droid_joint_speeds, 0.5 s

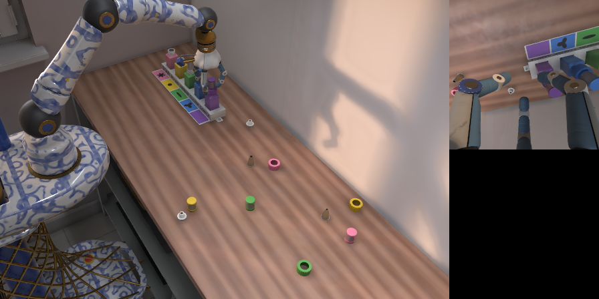R joints -6 37 -8 76 7 65 -49, 612 10 178, 3 2 -100, 70 72 3, 49, tips 0 -32 147, 28 16 147, -28 16 147. Torso joints 576. Base. Camera -38 -1131 1110, 39 62 -69, 85 -53 1

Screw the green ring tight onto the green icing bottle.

[0.41, 0.00, -0.01, 0.15, 0.03, -0.12, -0.43, 0.66, 0.000, 0.000, 0.000, 0.000, 0.000, 0.000, 0.000, 0.000, 0.000, 0.000, 0.000, 0.000, 0.000]
